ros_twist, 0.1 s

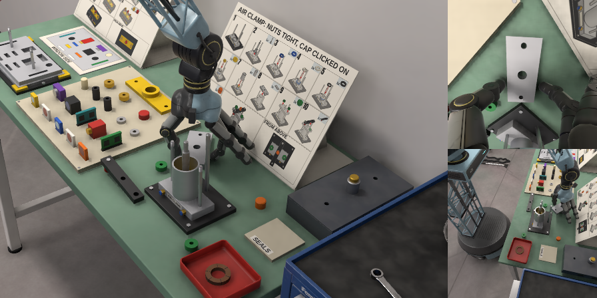R 736 -70 23, 0 0 -100, 71 -70 0, 68, tips 0 -47 176, 30 125 157, 0 44 178, -30 125 157. Base. Camera -7 -1116 981, 50 63 -60, 80 -60 4

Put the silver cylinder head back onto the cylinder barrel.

twist: {linear: {x: 0.000, y: 0.000, z: 0.000}, angular: {x: 0.00, y: 0.00, z: 0.00}}
gripper: {position: 0.057}
thumb: {thumb_x: 0.000, thumb_y: 0.036, thumb_z: 0.000}
index: {index_x: 0.000, index_y: 0.000, index_z: 0.000}
middle: {middle_x: 0.000, middle_y: -0.035, middle_z: 0.000}
ring: {ring_x: 0.000, ring_y: 0.000, ring_z: 0.000}
cmd_vel: {linear: {x: 0.000, y: 0.000}, angular: {z: 0.00}}
